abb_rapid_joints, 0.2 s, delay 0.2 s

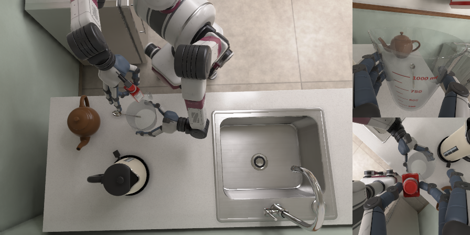R joints 155 -12 90 40 -41 -99 63, 514 169 352, -2 34 -94, 100 3 -1, 30, tips 0 -25 145, 23 78 145, 0 22 146, -23 78 145. L joints 167 4 -35 128 92 -94 -67, 553 231 140, 53 -83 -17, -84 -54 0, 112, tips 0 67 146, 23 -66 146, 0 -63 147, -23 -60 147. Torso joints 110. Camera 564 440 1101, -11 -12 -99, -69 73 -1
T_ROB_R: MoveAbsJ [155.1,-11.7,90.2,40.1,-40.7,-98.9,62.8], vmax, fine, tool0;
T_ROB_R: g_MoveTo 29.7;
T_ROB_R: Set_thumb [0.0,-25.0,144.7];
T_ROB_R: Set_index [23.0,77.7,145.2];
T_ROB_R: Set_middle [0.0,22.4,145.8];
T_ROB_R: Set_ring [-23.0,77.7,145.2];
T_ROB_L: MoveAbsJ [167.1,4.4,-34.6,127.6,92.1,-94.0,-66.9], vmax, fine, tool0;
T_ROB_L: g_MoveTo 111.9;
T_ROB_L: Set_thumb [0.0,66.7,145.8];
T_ROB_L: Set_index [23.0,-66.2,146.2];
T_ROB_L: Set_middle [0.0,-62.9,147.0];
T_ROB_L: Set_ring [-23.0,-59.6,147.1];
Set_torso [109.7];

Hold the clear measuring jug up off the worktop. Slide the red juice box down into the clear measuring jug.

T_ROB_R: MoveAbsJ [156.5,-13.1,85.9,39.6,-41.2,-94.7,75.6], vmax, fine, tool0;
T_ROB_R: g_MoveTo 14.8;
T_ROB_R: Set_thumb [0.0,-12.1,140.9];
T_ROB_R: Set_index [23.0,77.3,145.4];
T_ROB_R: Set_middle [0.0,4.1,139.3];
T_ROB_R: Set_ring [-23.0,77.3,145.4];
T_ROB_L: MoveAbsJ [169.5,-0.2,-30.9,132.1,94.6,-93.4,-67.7], vmax, fine, tool0;
T_ROB_L: g_MoveTo 97.0;
T_ROB_L: Set_thumb [0.0,54.1,148.2];
T_ROB_L: Set_index [23.0,-56.5,147.7];
T_ROB_L: Set_middle [0.0,-55.3,148.1];
T_ROB_L: Set_ring [-23.0,-55.3,147.6];
